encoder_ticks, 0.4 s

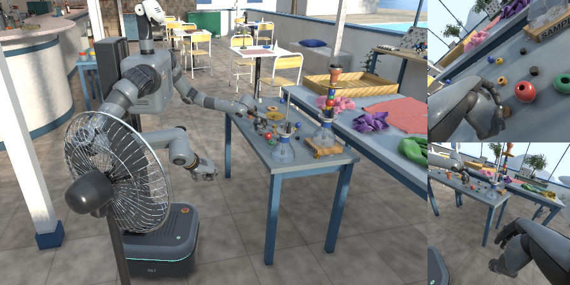R joints -39 45 26 130 86 -70 -19, 326 -369 827, -16 32 -94, 91 42 -1, 33, tips 17 22 124, 26 71 125, 6 71 125, -13 40 67. L joints 15 33 -28 89 2 -71 67, 604 313 731, 0 0 -100, -83 -55 0, 0, tips 17 -34 107, 25 -56 108, 6 -45 63, -14 -43 56. Torso joints 620. Base. Camera 456 -1365 1492, -7 89 -45, 100 8 -1
1605,2557,2349,3528,3025,1248,1833,33,17,22,124,26,71,125,6,71,125,-13,40,67,2216,2419,1735,3065,2071,1241,2807,0,17,-34,107,25,-56,108,6,-45,63,-14,-43,56,620,0,0,2048

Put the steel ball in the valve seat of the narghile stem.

1606,2558,2349,3527,3026,1248,1832,33,17,23,123,25,71,125,6,71,125,-13,40,67,2248,2404,1739,3115,2095,1188,2781,0,18,-38,105,25,-52,107,6,-45,63,-13,-43,56,620,0,0,2048
